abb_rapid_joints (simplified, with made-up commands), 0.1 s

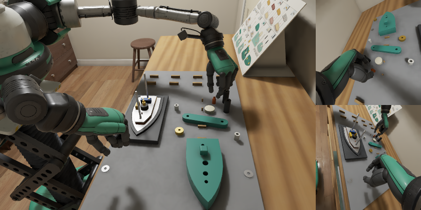R joints 96 82 -88 128 92 -54 -2, 427 -201 92, -1 0 -100, 67 74 0, 7, tips 15 31 124, 15 63 125, 7 43 74, -10 40 66, -22 40 59. L joints 94 25 -90 51 114 -58 -35, 665 91 55, -9 -6 -99, -57 82 0, 10, tips 15 -29 124, 15 -65 126, 7 -44 74, -10 -40 66, -21 -39 59. Torso joints 229. Base. Camera 615 -492 442, -19 78 -60, 98 18 -9
T_ROB_R: MoveAbsJ [96.3,81.9,-87.6,128.2,91.6,-53.7,-1.6], v10, fine, tool0;
T_ROB_R: g_MoveTo 7.1;
T_ROB_R: Set_thumb [14.8,31.0,124.2];
T_ROB_R: Set_index [15.2,63.0,125.4];
T_ROB_R: Set_middle [6.7,43.2,74.0];
T_ROB_R: Set_ring [-9.8,40.0,65.7];
T_ROB_R: Set_little [-21.6,39.6,59.4];
T_ROB_L: MoveAbsJ [94.4,24.8,-89.9,51.3,113.6,-57.7,-34.6], v10, fine, tool0;
T_ROB_L: g_MoveTo 10.0;
T_ROB_L: Set_thumb [15.1,-29.3,124.4];
T_ROB_L: Set_index [15.1,-64.9,125.5];
T_ROB_L: Set_middle [6.7,-43.6,73.6];
T_ROB_L: Set_ring [-9.6,-40.3,65.5];
T_ROB_L: Set_little [-21.3,-38.6,59.1];
Set_torso [228.7];
Set_base [0.0,0.0,0.0];

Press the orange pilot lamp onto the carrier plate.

T_ROB_R: Set_thumb [14.8,31.1,124.2];
T_ROB_R: Set_index [15.1,63.6,124.9];
T_ROB_R: Set_middle [6.6,43.3,74.2];
T_ROB_R: Set_ring [-9.9,40.0,65.3];
T_ROB_R: Set_little [-21.4,39.6,59.4];
T_ROB_L: MoveAbsJ [93.3,24.1,-89.7,50.5,113.3,-56.9,-35.2], v60, fine, tool0;
T_ROB_L: g_MoveTo 10.4;
T_ROB_L: Set_thumb [14.9,-29.1,124.4];
T_ROB_L: Set_index [15.0,-64.8,125.4];
T_ROB_L: Set_middle [6.6,-43.7,73.7];
T_ROB_L: Set_ring [-9.6,-40.3,65.2];
T_ROB_L: Set_little [-21.1,-38.5,58.9];
Set_base [0.1,-0.1,0.0];
